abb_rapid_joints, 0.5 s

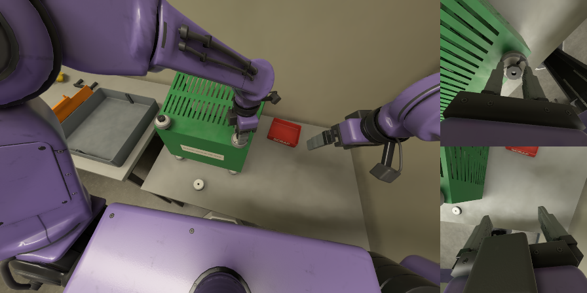R joints 111 82 99 139 -39 -117 87, 372 -254 399, 29 5 -95, 18 -98 0, 91. L joints 158 -9 38 104 9 -63 170, 409 -11 335, 0 0 -100, -94 -34 0, 37. Torso joints 746. Base. Head 9 60. Camera 116 11 745, 50 8 -86, 16 -99 0
T_ROB_R: MoveAbsJ [110.8,81.8,99.0,138.8,-39.0,-117.2,87.1], vmax, fine, tool0;
T_ROB_R: g_MoveTo 91.0;
T_ROB_L: MoveAbsJ [158.4,-8.7,38.1,103.9,9.0,-63.1,170.0], vmax, fine, tool0;
T_ROB_L: g_MoveTo 36.9;
Set_torso [745.5];
Set_base [0.0,0.0,0.0];
Set_head [9.3,59.6];

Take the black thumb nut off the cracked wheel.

T_ROB_R: MoveAbsJ [110.7,82.0,99.0,138.9,-39.1,-117.1,87.0], vmax, fine, tool0;
T_ROB_L: MoveAbsJ [149.9,0.6,45.9,103.9,-7.2,-67.2,133.7], vmax, fine, tool0;
